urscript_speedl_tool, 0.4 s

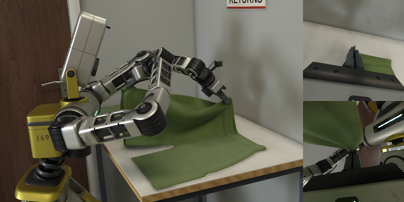R -98 307 1476, -60 51 62, -72 0 -70, 2. L 279 425 1575, 61 75 27, 33 6 -94, 5. Base. Camera 1389, -2 25 97, 100 7 0

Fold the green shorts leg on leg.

speedl(in_tool([0.027, 0.056, -0.124, 0.06, -0.11, 0.01]), a=5) # right
rq_move(255) # right
speedl(in_tool([0.016, 0.066, -0.019, 0.03, 0.01, 0.02]), a=5) # left
rq_move(255) # left
set_base([0.000, 0.000, 0.000])
